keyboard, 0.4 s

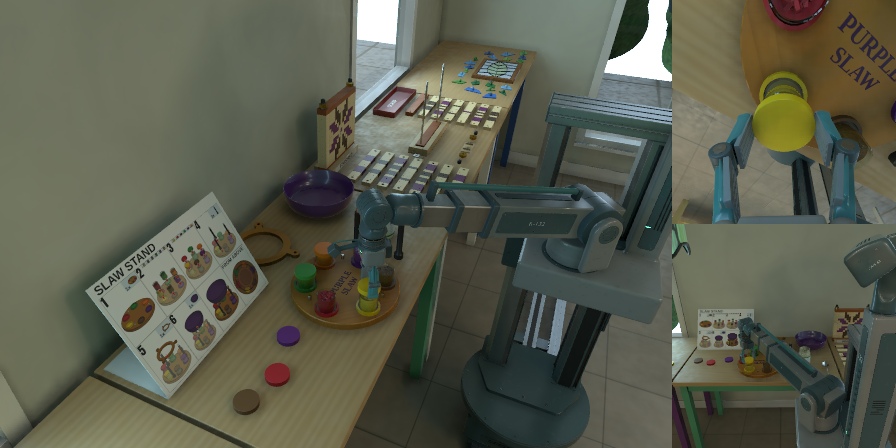R 87 869 969, 0 100 0, -19 0 98, 57. Base. Camera 971, 0 58 82, 100 0 0

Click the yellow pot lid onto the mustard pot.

> f15 x12
